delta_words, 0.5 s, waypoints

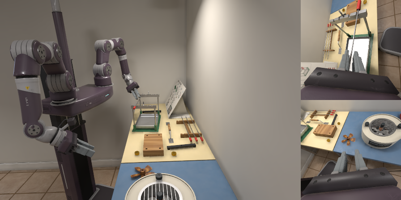R -271 412 644, 72 64 27, 36 0 -93, 26. L -124 406 1382, 41 71 -57, -82 56 10, 15. Base. Camera 631, -2 30 95, 100 5 0

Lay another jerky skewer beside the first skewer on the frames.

R right 0 ccw 1 L right 77 up 30 near 28 tipaway 0 B500500500
